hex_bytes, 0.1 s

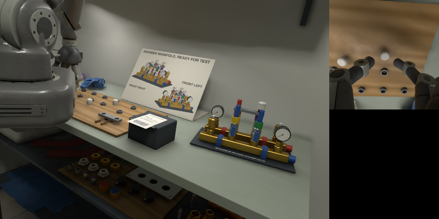R -409 255 1020, -2 100 1, -84 -2 55, 40, tips 0 -33 176, 30 125 157, 0 31 178, -30 124 157. Camera 330, 3 30 95, 99 -12 0

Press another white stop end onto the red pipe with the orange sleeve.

7FA7FE80C800800800BB7800800800800800800800800800800800800
